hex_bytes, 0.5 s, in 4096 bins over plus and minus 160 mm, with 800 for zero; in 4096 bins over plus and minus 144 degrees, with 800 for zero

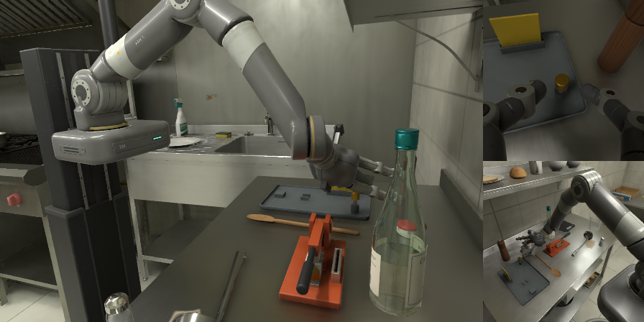R 273 290 815, 53 59 61, 77 -3 -64, 37, tips 0 -32 175, 30 125 157, 0 29 178, -30 124 157. Camera 389, -1 25 97, 100 5 0

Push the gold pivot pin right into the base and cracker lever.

7EB8038628037FD800C0C800800800800800800800800800800800800
